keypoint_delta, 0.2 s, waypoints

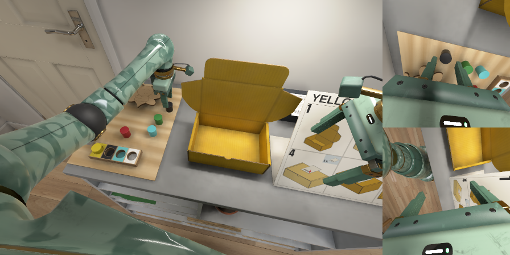R 271 326 172, -25 97 5, 19 0 98, 110. L -92 501 490, -1 100 0, -20 -1 -98, 44. Base. Head 20 54. Camera 568, 0 81 58, 100 0 0

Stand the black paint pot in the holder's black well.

R500500500 L501504500502501502501499502 B500500500 E499500
